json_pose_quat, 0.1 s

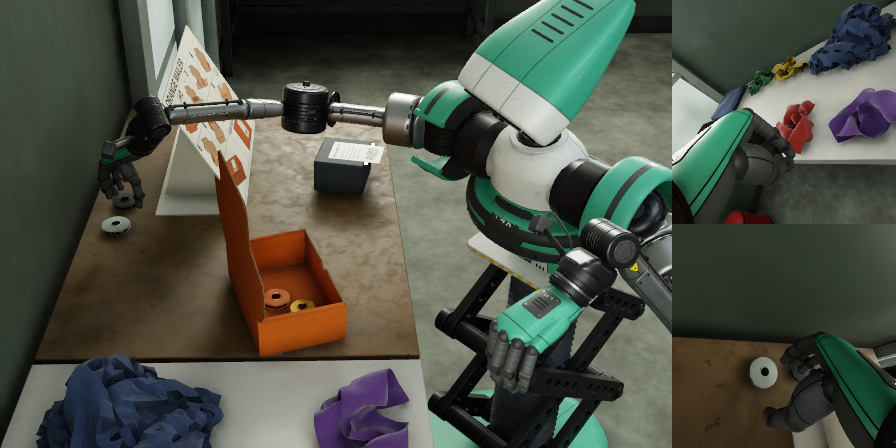R 603 -597 88, -2 4 -100, 28 -96 -4, 62, tips 15 8 124, 21 85 125, 4 85 125, -13 86 122, -27 85 110. L 516 301 205, 17 -3 -99, -97 17 -17, 0, tips 15 -44 124, 21 -54 126, 4 -50 125, -12 -51 122, -28 -53 109. Base. Camera 1242 797 1011, -54 -63 -56, -76 65 1
{"right": {"position": [0.603, -0.597, 0.088], "rotation": [0.020, -0.990, -0.140, 0.009], "gripper": 0.062, "thumb": [0.015, 0.008, 0.124], "index": [0.021, 0.085, 0.125], "middle": [0.004, 0.085, 0.125], "ring": [-0.013, 0.086, 0.122], "little": [-0.027, 0.085, 0.110]}, "left": {"position": [0.516, 0.301, 0.205], "rotation": [0.055, -0.640, 0.763, -0.067], "gripper": 0.000, "thumb": [0.015, -0.044, 0.124], "index": [0.021, -0.054, 0.126], "middle": [0.004, -0.050, 0.125], "ring": [-0.012, -0.051, 0.122], "little": [-0.028, -0.053, 0.109]}, "base": [0.000, 0.000, 0.000]}

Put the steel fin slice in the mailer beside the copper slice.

{"right": {"position": [0.620, -0.623, 0.070], "rotation": [0.004, -0.993, -0.118, -0.001], "thumb": [0.015, 0.009, 0.124], "little": [-0.028, 0.089, 0.109]}, "left": {"position": [0.516, 0.301, 0.204], "thumb": [0.016, -0.047, 0.123], "index": [0.021, -0.051, 0.125], "middle": [0.004, -0.049, 0.125]}}
